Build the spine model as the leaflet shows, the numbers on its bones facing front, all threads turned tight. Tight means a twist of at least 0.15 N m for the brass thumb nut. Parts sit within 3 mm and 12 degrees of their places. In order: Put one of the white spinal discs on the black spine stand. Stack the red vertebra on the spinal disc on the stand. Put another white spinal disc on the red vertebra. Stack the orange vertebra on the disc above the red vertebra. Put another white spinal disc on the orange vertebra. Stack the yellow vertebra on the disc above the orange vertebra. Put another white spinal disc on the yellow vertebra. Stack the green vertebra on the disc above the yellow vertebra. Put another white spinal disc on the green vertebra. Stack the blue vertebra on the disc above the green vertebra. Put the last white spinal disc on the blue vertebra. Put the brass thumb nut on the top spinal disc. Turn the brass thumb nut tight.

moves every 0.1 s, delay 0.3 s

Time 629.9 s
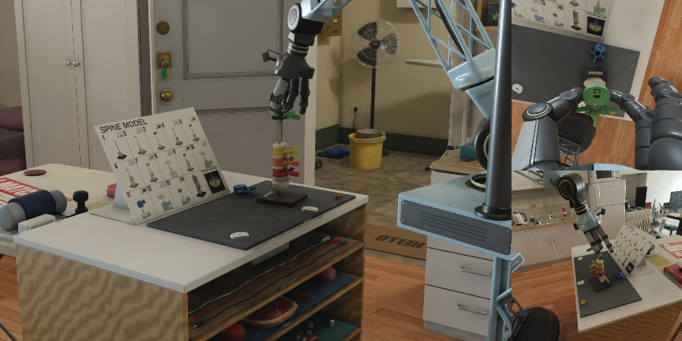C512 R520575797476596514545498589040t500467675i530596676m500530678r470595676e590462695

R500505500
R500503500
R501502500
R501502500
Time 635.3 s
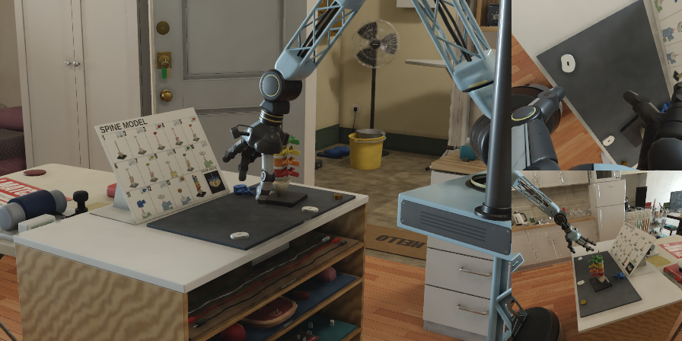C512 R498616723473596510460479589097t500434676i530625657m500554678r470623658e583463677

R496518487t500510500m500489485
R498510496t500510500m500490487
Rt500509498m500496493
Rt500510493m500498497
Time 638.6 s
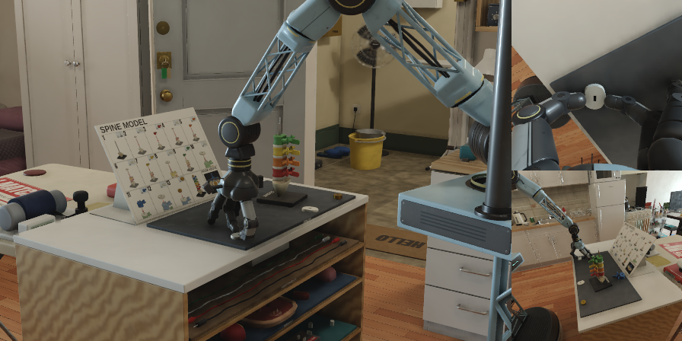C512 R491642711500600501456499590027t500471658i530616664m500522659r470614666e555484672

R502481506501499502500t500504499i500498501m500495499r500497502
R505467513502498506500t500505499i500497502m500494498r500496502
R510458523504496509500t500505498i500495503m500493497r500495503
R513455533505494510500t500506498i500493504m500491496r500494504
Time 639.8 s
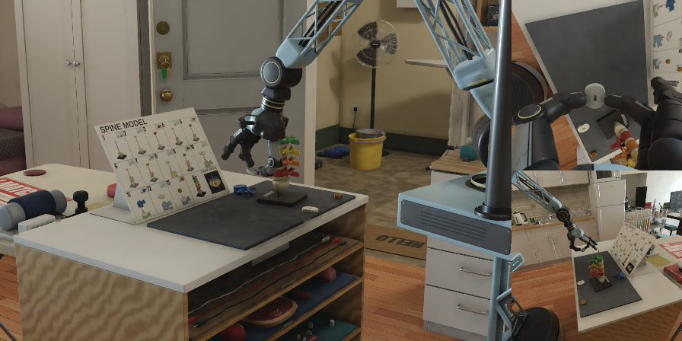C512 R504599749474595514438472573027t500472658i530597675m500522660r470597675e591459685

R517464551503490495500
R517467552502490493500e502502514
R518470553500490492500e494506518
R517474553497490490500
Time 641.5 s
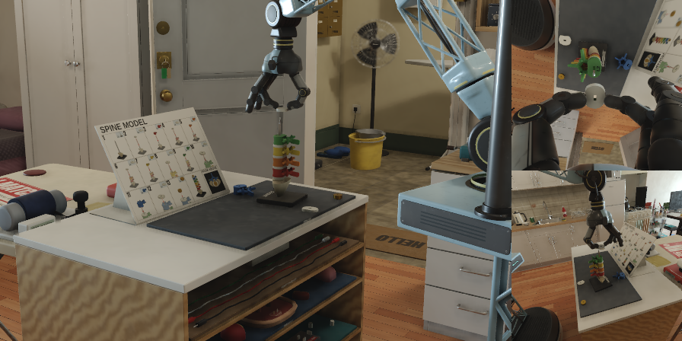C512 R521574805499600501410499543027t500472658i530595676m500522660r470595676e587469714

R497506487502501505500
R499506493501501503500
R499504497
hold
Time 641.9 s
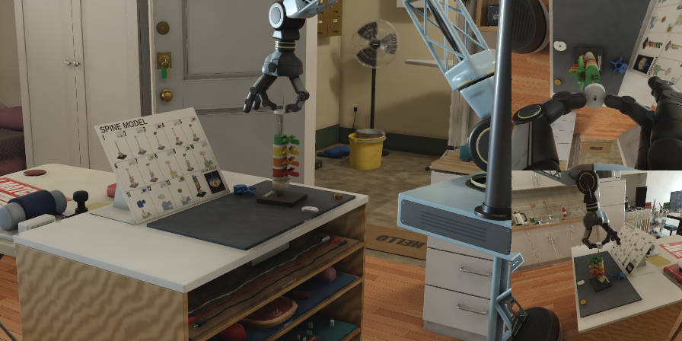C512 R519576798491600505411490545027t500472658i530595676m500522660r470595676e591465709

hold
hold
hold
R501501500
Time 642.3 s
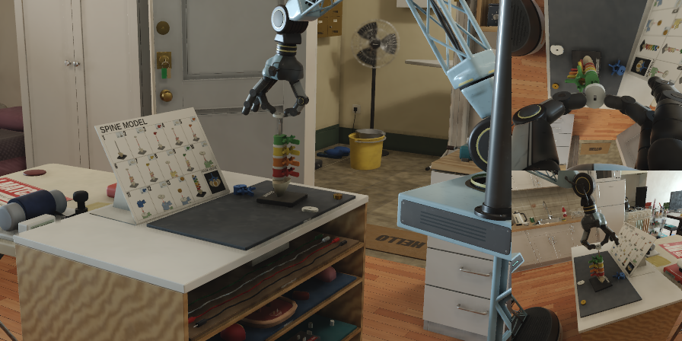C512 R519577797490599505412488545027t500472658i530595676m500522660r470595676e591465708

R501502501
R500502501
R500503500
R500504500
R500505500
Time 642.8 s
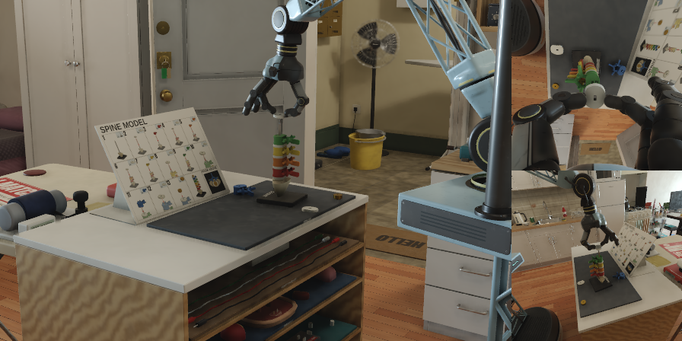C512 R519578798490599505412488545027t500472658i530595676m500522660r470595676e591465709

R500506500
R500505500
R500505500
R501505500
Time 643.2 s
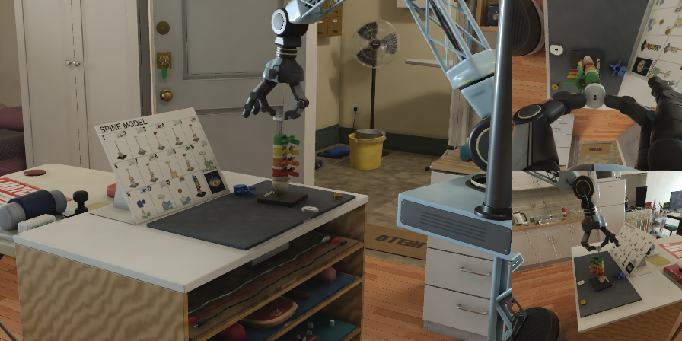C512 R519580797490599505412488545027t500472658i530595676m500522660r470595676e591465709

R500506500499500498500
R499505501498500496500
R499505501498500496500
R499504500
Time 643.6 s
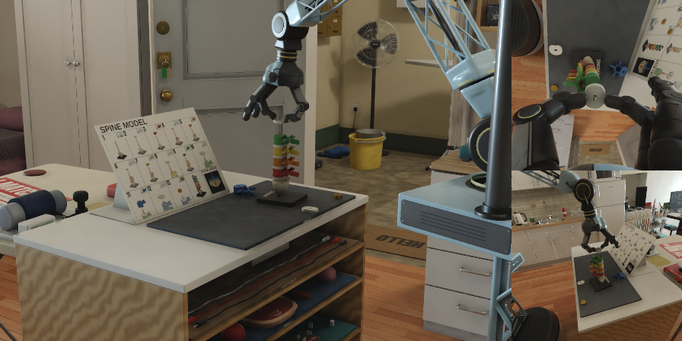C512 R519582797491599505411490545027t500472658i530595676m500522660r470595676e590466710

R499502500500500499500
hold
hold
R500505500499500498500
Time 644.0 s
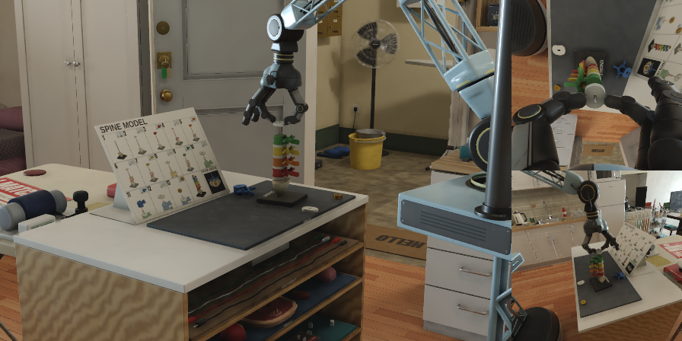C512 R519584797495600503411494545027t500472658i530595676m500522660r470595676e587468711

R500510500498500497500
R499515501
R500514500500500498500
R500512500500500499500
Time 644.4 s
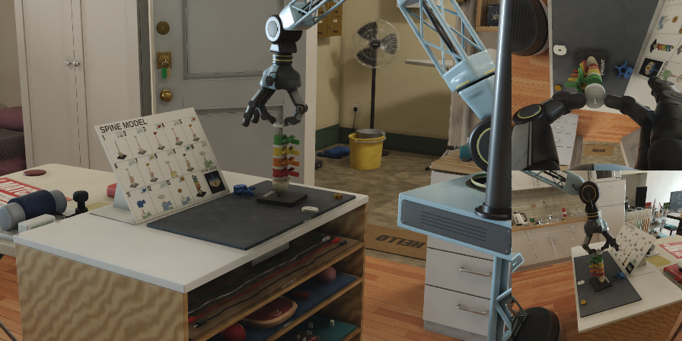C512 R519586797497600501411497545027t500472658i530595676m500522660r470595676e585470712

R500509500
Rt500507497i500499500m500490496r500499501
R500500500
hold
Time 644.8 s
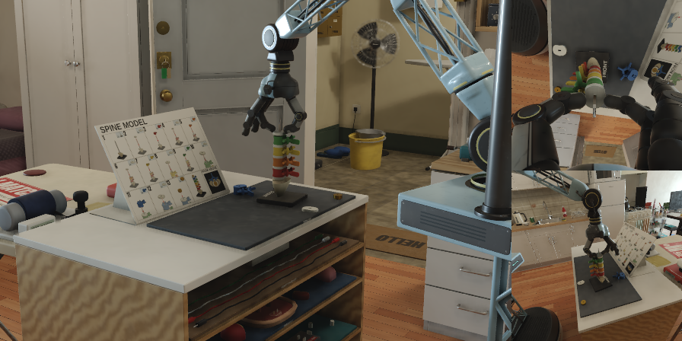C512 R519591798499600501411499545027t500472658i530595676m500521660r470595676e583472714

hold
Rt500505498m500493497
Rt500502499m500497499
Rt500499500m500501500
hold
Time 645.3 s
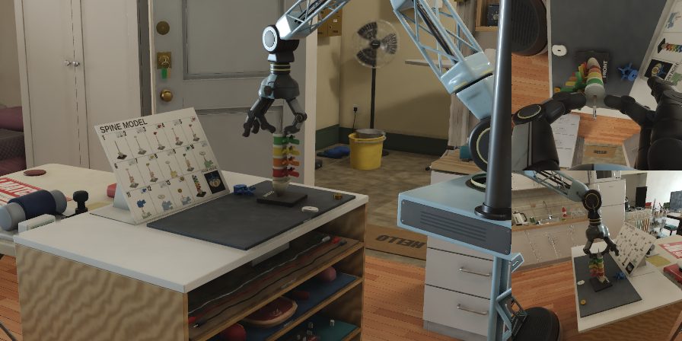C512 R519591798499600501411498545028t500471658i530594676m500522661r470594677e583472714

Rt500498500m500502500
hold
Rt500496500i500502499m500504500r500502499
Rt500497500i500509496m500505500r500509496
Rt500499500i500516492r500517491
Rt500501500i500517491r500520488
Ri500516490r500519487
R500499500t500498500i500515489m500504500r500513490
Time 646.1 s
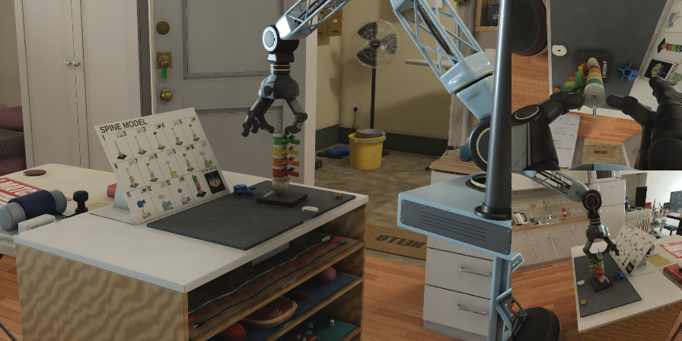C512 R519591798499600501411498545036t500468658i530605671m500527661r470606671e583472714

R500497500i500512491m500504499r500509492
R501493500
R501489500r500504497
R500487500i500501499e501498495
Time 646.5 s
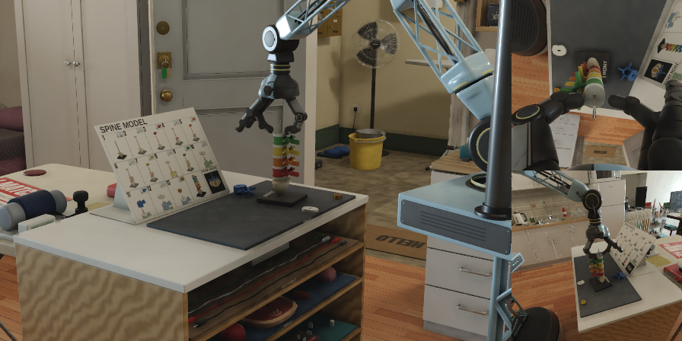C512 R518591798499600501411498545039t500468658i530621660m500530661r470621660e583472714

R500487500i500502498
R500492499
R501497500
hold
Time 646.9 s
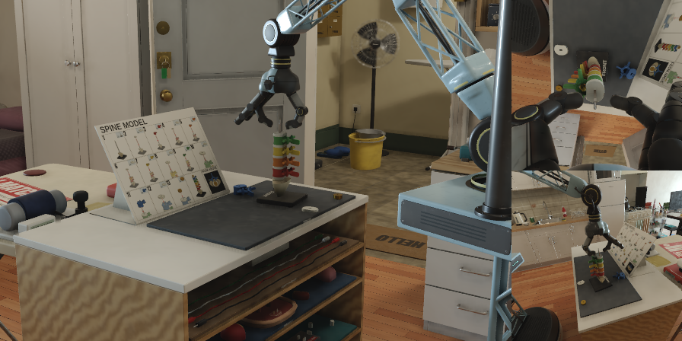C512 R519586797499600501411498545042t500467658i530623659m500532660r470625657e584470712

Ri500503497
Rm500500501
Rt500493507m500507507
Rt500475518m500525517
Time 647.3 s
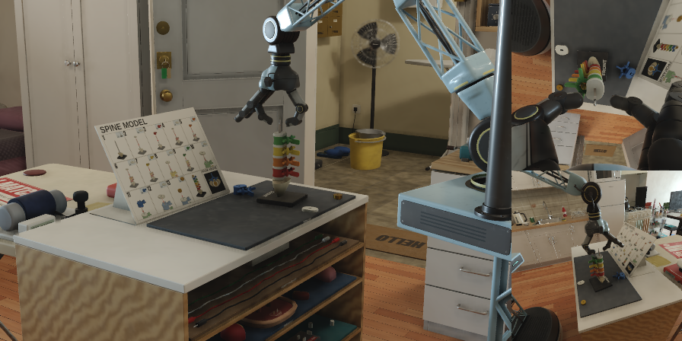C512 R519585797499600501411498545042t500466658i530622659m500532660r470625657e584470712

Rt500458519m500545518
Rt500453512m500549510
Rm500534502
Rt500482499m500517498
Rt500489497m500505499
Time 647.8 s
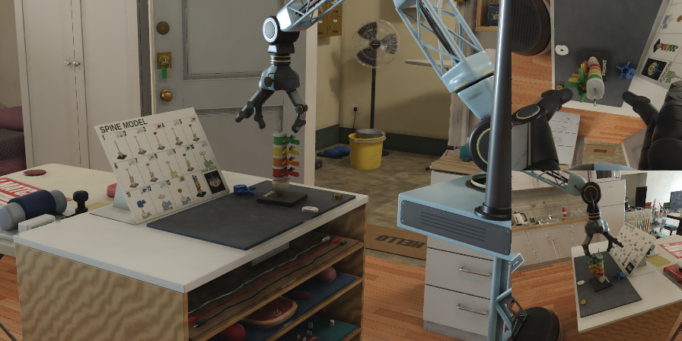C512 R519585797499600501411498545121t500430678i530622659m500574680r470625657e584470712

Rt500494498
hold
R499500500500501500500
R497501498501505502500
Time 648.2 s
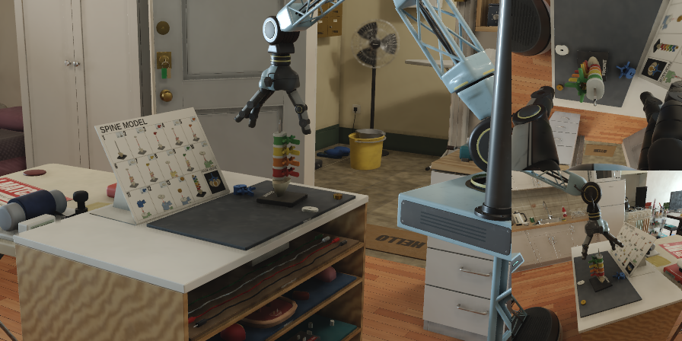C512 R519585797499600501411498545152t500410676i530622659m500590678r470625657e584470712

R493503495503512504500
R488506492505521508500
R483509490505528511500t500503500i500502498m500498500
R480512491504532512500t500506500m500494500
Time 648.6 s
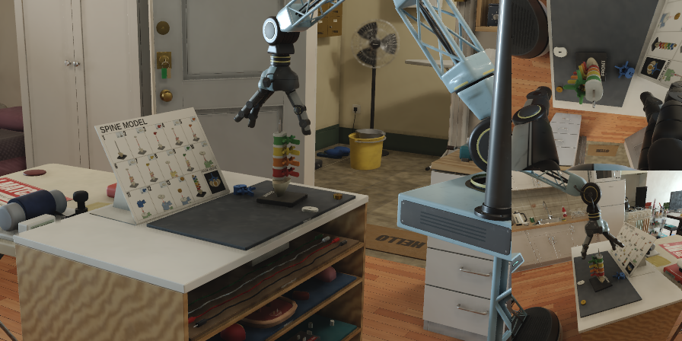C512 R517586797496600503416495553152t500408675i530622659m500590678r470625657e584470710

R478514494503534513500t500509500m500491500
R476516499502534513500t500510500i500503497m500490500
R475518504500534513500t500511500m500490500
R474522511498534512500t500509500m500490500e473516496
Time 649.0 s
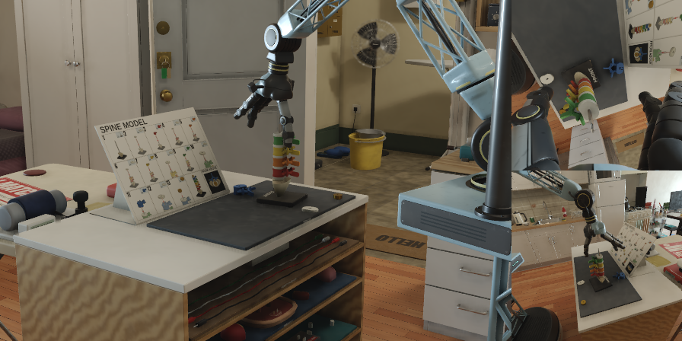C512 R508591793483598514451479585148t500413676i530621660m500584678r470625657e582468703

R475524516496533510500t500507500m500489500e467523499
R477526520495533509500t500506500m500489500
R479528523495533508500t500506500m500488500
R484529524494533506500t500507500m500488500
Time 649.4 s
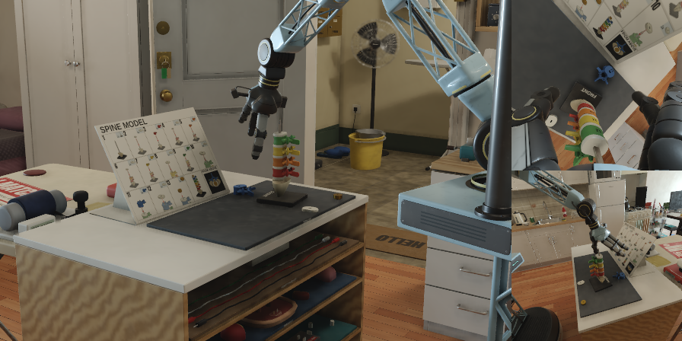C512 R497600798477595522504479598124t500424676i530621660m500571678r470625657e571475701

R489530525493532505500t500508500m500488500
R494530527494530504500t500508500m500489500
R499529526494528504500t500509500m500489500
R499525518496519503500t500509500m500488500
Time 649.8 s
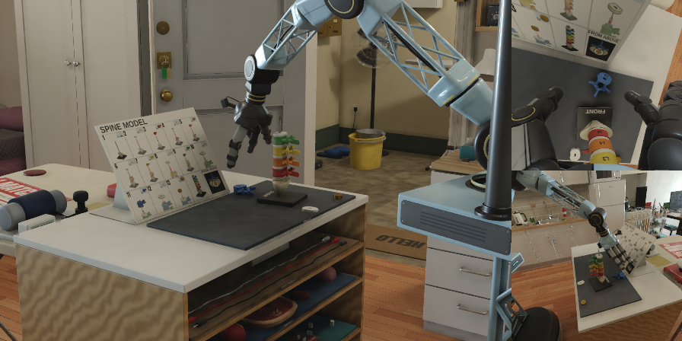C512 R490612808480595523553490584103t500431676i530621660m500557678r470625657e556490705

R500519511499509501500t500509500m500489500
R500510505500503500500t500509500m500495500
Rt500509500m500496500
Rt500509500
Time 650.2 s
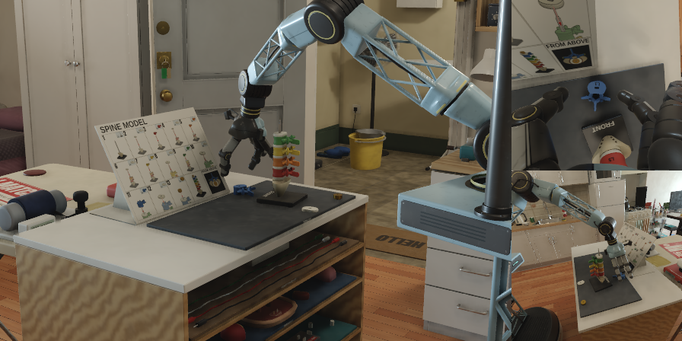C512 R490623816484596522576497565080t500441676i530621660m500544678r470625657e548502710

Rt500510500
Rt500505500
R500500500t500505499i500502498m500490498r500498501
Rt500501500i500504496m500499500r500499500
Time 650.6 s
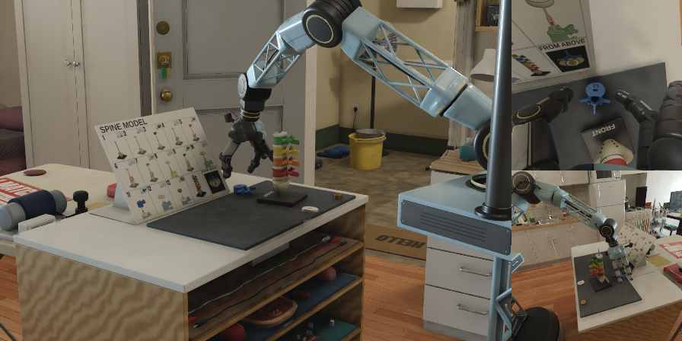C512 R490624817484596523576497565067t500450676i530621660m500541678r470625657e548503710

R500501500t500504499i500504496m500501500r500501499
R500505500t500504500
R500510500
R501517500500501501500
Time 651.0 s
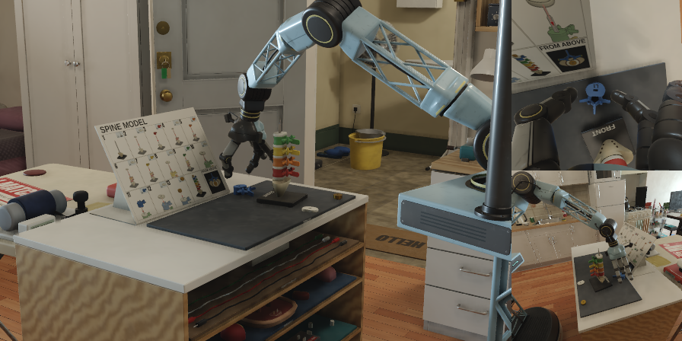C512 R490624817484596523576497565060t500454676i530620661m500537678r470624657e548503710

R501523500
R501522500
R500518499
R500512499
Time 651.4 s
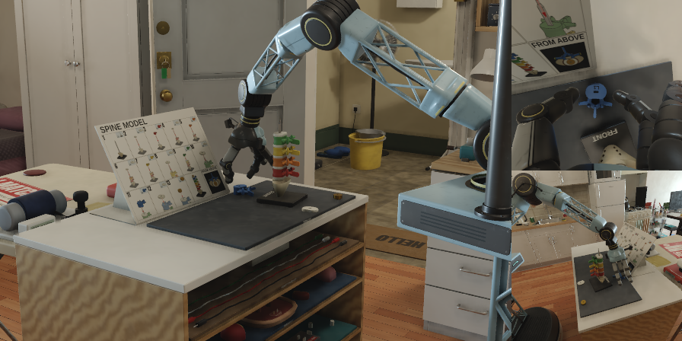C512 R490631817484596523577498564058t500458676i530620661m500539678r470625656e547506712

R500508500
R500504500
hold
hold
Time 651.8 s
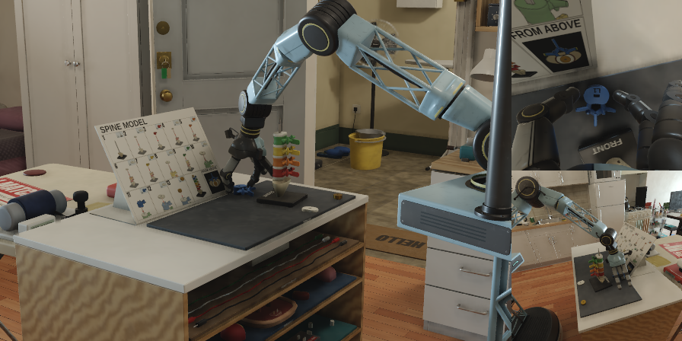C512 R490638817484596523576498564058t500458676i530620661m500539678r470625656e545509714

Rt500504500m500497500
Rt500507500m500493500
Rt500510500m500490500
Rt500502500m500497500r500499501
Rt500508498i500502498m500489497r500495504
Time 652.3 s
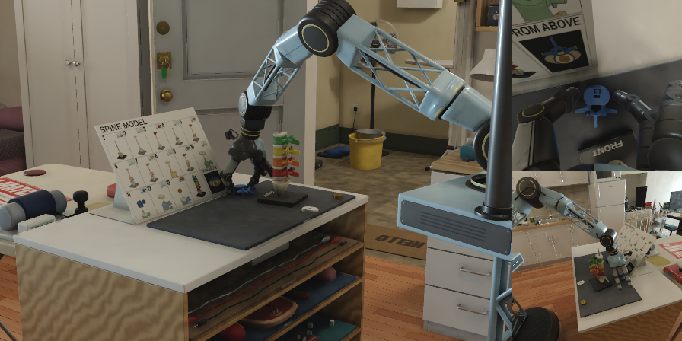C512 R490638817484596523576498564054t500460676i530620661m500537678r470625656e545509714

Rt500502500i500505496m500499500r500499500
Rt500501500
Rt500507498i500503497m500491498r500499501
Rt500514497i500498502m500479494r500496503
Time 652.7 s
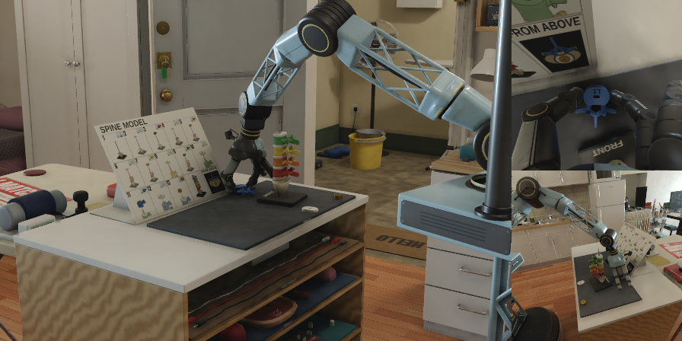C512 R490638817484596523576498564041t500466675i530619662m500530677r470622659e545509714

Rt500517495i500493506m500474491r500493505
Ri500492506r500492506
Rt500517495i500492506r500492506
Rt500516495i500493505m500476492r500493505
